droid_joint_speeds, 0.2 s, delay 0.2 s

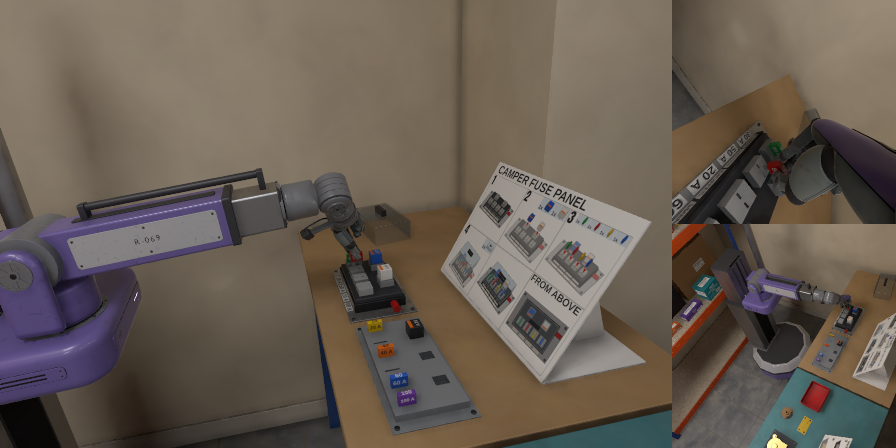R joints 3 93 68 39 -77 -105, 659 83 91, 38 0 -92, -1 100 -1, 5, tips 15 38 122, 23 58 122, 7 58 123, -8 28 64, -17 31 56. Torso joints 600. Base. Camera 440 -820 530, 18 92 -36, 97 -23 -9

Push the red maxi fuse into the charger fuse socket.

[0.01, 0.00, -0.003, 0.00, -0.01, -0.01, 1.00, 0.000, 0.000, 0.000, 0.000, 0.000, 0.000, 0.000, 0.000, 0.000, 0.000, 0.000, 0.000, 0.000, 0.000, 0.000, 0.000, 0.000, 0.000, 0.00]
